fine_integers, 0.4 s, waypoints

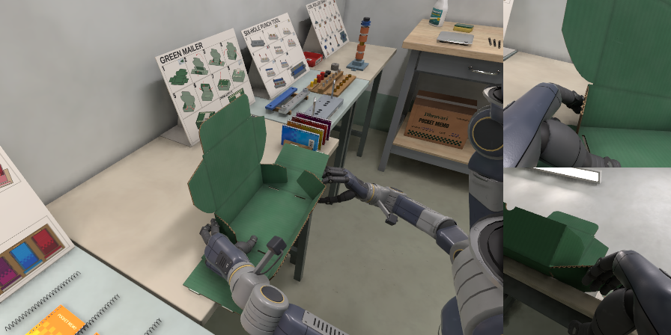R 421 -222 780, 80 53 -28, 24 14 96, 49, tips 15 14 124, 21 79 125, 4 78 125, -13 80 122, -27 82 109. L 524 78 818, 32 -81 -49, -93 -19 -30, 84, tips 28 0 125, 22 -102 125, 6 -96 126, -10 -41 61, -20 -41 55. Base. Camera 211 515 1402, 42 -69 -59, -86 -52 0
42087,-22200,78026,10311,18806,14243,4947,1492,1409,12412,2095,7936,12543,431,7777,12497,-1263,8002,12171,-2730,8181,10925,52370,7808,81836,17178,-16794,12887,8413,2825,-20,12534,2162,-10243,12529,611,-9623,12560,-988,-4104,6065,-2043,-4069,5498,0,0,0

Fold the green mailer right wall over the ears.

41667,-21031,83358,11758,21414,12951,5084,1514,1413,12399,2092,7955,12545,431,8077,12497,-1266,8079,12169,-2726,8167,10926,52046,7051,80396,16993,-16732,12758,8608,1532,235,12522,2344,-10049,12625,609,-9827,12561,-1035,-4148,6000,-2144,-3976,5543,4,1,1
